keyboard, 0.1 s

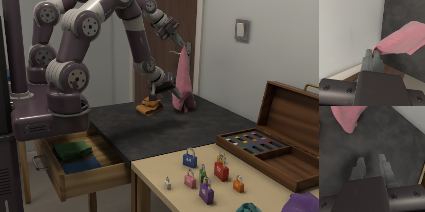R 69 420 1409, 53 68 50, 85 -41 -34, 29. L 102 239 1607, 67 71 19, -68 70 -22, 3. Base. Camera 1363, 1 31 95, 100 -2 0

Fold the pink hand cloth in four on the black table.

R> a2 s2 i3 e2 L> d3 r3 s8 z3
